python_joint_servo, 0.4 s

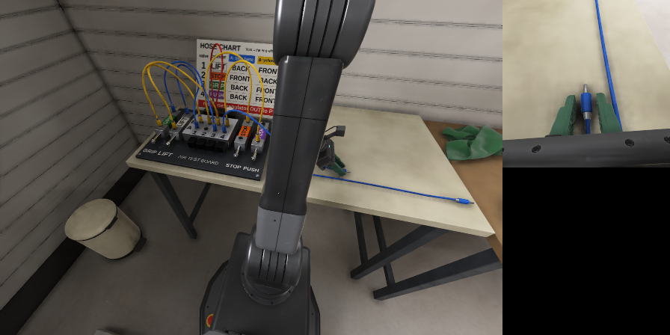R joints -2 25 121 -63 59 -40, 401 -189 17, -2 -77 -64, -100 2 0, 26. Torso joints 287. Base. Head 13 48. Camera -92 18 506, 65 15 -74, 23 -97 0
arm.servo_j([-0.032, 0.443, 2.118, -1.103, 1.030, -0.696])
arm.gripper.move(0.026)
torso.move(0.287)
base.move(0.000, 0.000, 0.000)
head.move(0.228, 0.839)

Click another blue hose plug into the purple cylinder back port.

arm.servo_j([-0.032, 0.445, 2.117, -1.104, 1.030, -0.695])
arm.gripper.move(0.000)
